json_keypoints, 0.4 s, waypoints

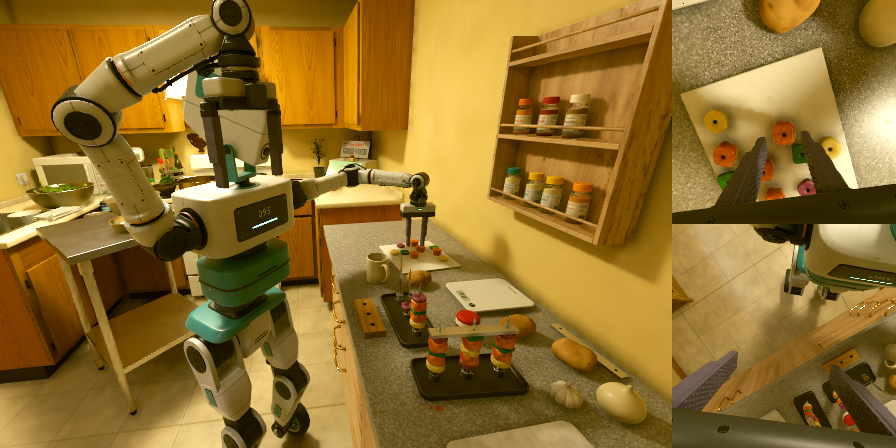R 323 -185 1384, 0 0 -100, 0 100 0, 128. L 422 552 988, 0 0 -100, -82 -57 0, 48. Base. Camera 779 -590 1487, -51 79 -33, 84 54 -2
{"right": {"points": [323.2, -185.1, 1503.6, 323.2, -259.0, 1383.5, 323.2, -111.0, 1383.6]}, "left": {"points": [422.6, 551.9, 1108.3, 394.4, 532.4, 988.5, 449.9, 571.2, 988.2]}, "base": [0.0, 0.0, 0.000]}

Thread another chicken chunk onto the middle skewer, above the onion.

{"right": {"points": [323.2, -185.3, 1503.4, 323.2, -259.2, 1383.4, 323.3, -111.2, 1383.5]}, "left": {"points": [422.9, 552.3, 1071.3, 393.4, 535.1, 951.4, 451.8, 569.4, 951.2]}}
